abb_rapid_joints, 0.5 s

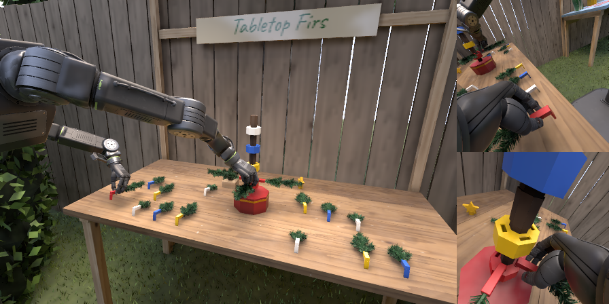R joints 64 44 -94 52 41 -64 132, 602 -500 130, 30 -5 -95, -7 -100 3, 17, tips 12 24 105, 20 54 106, 5 54 106, -9 35 47, -18 35 43. L joints 55 20 -88 58 113 -62 -63, 442 38 74, -39 1 -92, 1 100 0, 7, tips 12 -27 105, 21 -46 106, 5 -48 105, -8 -34 50, -17 -33 45. Torso joints 781. Base. Camera -304 -743 541, 90 33 -29, 35 -94 0
T_ROB_R: MoveAbsJ [64.1,44.4,-93.7,52.4,40.8,-63.8,131.7], vmax, fine, tool0;
T_ROB_R: g_MoveTo 17.2;
T_ROB_R: Set_thumb [11.9,24.0,104.9];
T_ROB_R: Set_index [20.1,53.7,105.8];
T_ROB_R: Set_middle [5.5,54.0,105.7];
T_ROB_R: Set_ring [-8.8,35.4,47.5];
T_ROB_R: Set_little [-18.5,35.0,42.9];
T_ROB_L: MoveAbsJ [54.6,20.4,-87.6,58.4,113.3,-61.9,-62.7], vmax, fine, tool0;
T_ROB_L: g_MoveTo 7.0;
T_ROB_L: Set_thumb [12.4,-27.2,104.6];
T_ROB_L: Set_index [20.8,-46.1,106.2];
T_ROB_L: Set_middle [5.2,-47.6,105.3];
T_ROB_L: Set_ring [-7.8,-33.5,49.5];
T_ROB_L: Set_little [-17.5,-33.2,45.1];
Set_torso [780.5];
Set_base [0.0,0.0,0.0];

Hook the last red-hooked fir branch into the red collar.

T_ROB_R: MoveAbsJ [67.3,58.7,-93.4,76.9,38.1,-69.1,131.7], vmax, fine, tool0;
T_ROB_R: g_MoveTo 44.8;
T_ROB_R: Set_thumb [13.0,10.9,104.9];
T_ROB_R: Set_index [20.1,68.5,104.9];
T_ROB_R: Set_middle [5.5,67.3,105.7];
T_ROB_R: Set_ring [-8.4,34.1,52.3];
T_ROB_R: Set_little [-17.5,33.0,48.2];
T_ROB_L: MoveAbsJ [61.9,26.0,-84.4,57.4,118.5,-76.3,-68.2], vmax, fine, tool0;
T_ROB_L: g_MoveTo 0.0;
T_ROB_L: Set_thumb [15.4,-43.2,98.6];
T_ROB_L: Set_index [18.0,-36.5,102.5];
T_ROB_L: Set_middle [4.6,-39.5,101.3];
T_ROB_L: Set_ring [-8.8,-34.5,47.9];
T_ROB_L: Set_little [-17.4,-33.2,43.4];
Set_base [-0.1,0.1,0.0];
